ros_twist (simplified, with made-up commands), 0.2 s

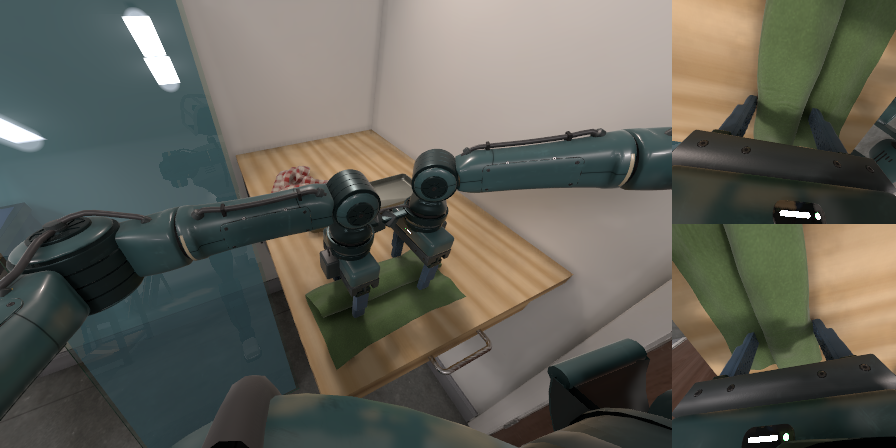R 389 -255 839, -1 -1 -100, 99 15 -1, 77. L 369 -119 837, -1 0 -100, -99 -14 1, 74. Base. Head -16 42. Camera 110 -23 1251, 72 -20 -67, -27 -96 0

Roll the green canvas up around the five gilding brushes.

right_twist: {linear: {x: 0.000, y: 0.000, z: 0.000}, angular: {x: 0.00, y: 0.00, z: 0.00}}
right_gripper: {position: 0.075}
left_twist: {linear: {x: 0.000, y: 0.000, z: 0.000}, angular: {x: 0.00, y: 0.00, z: 0.00}}
left_gripper: {position: 0.071}
cmd_vel: {linear: {x: 0.000, y: 0.000}, angular: {z: 0.00}}
head: {pan: 0.00, tilt: 0.00}
